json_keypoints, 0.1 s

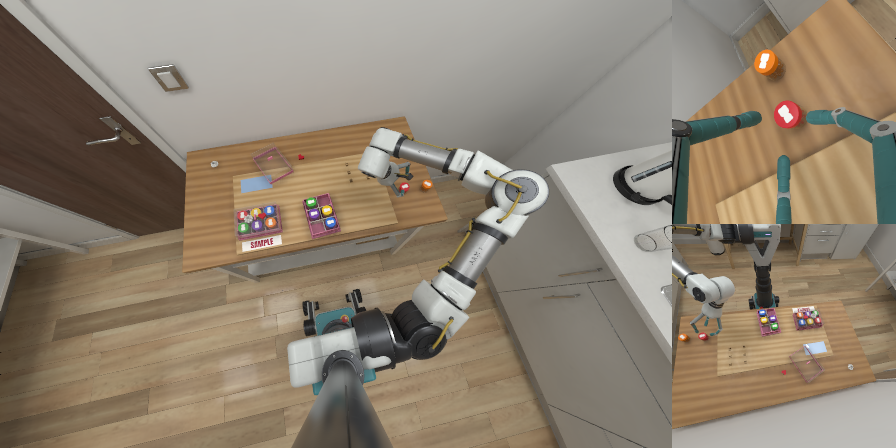R 570 -377 96, 15 -57 -81, -39 72 -58, 57, tips 0 -35 200, 31 17 200, -31 17 199. Base. Camera 147 -18 896, 35 -7 -93, -21 -98 0
{"arm": {"points": [551.8, -309.0, 193.0, 585.0, -404.8, 118.0, 555.2, -349.0, 73.4], "thumb": [0.0, -35.1, 199.5], "index": [30.6, 17.4, 199.7], "middle": [-30.5, 17.3, 199.3]}, "base": [0.0, 0.0, 0.000]}

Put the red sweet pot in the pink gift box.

{"arm": {"points": [536.7, -340.4, 204.1, 589.4, -406.8, 110.7, 543.3, -353.2, 78.8], "thumb": [0.0, -34.7, 199.5], "index": [31.2, 17.4, 199.5], "middle": [-30.7, 17.0, 199.3]}, "base": [0.0, 0.1, 0.000]}
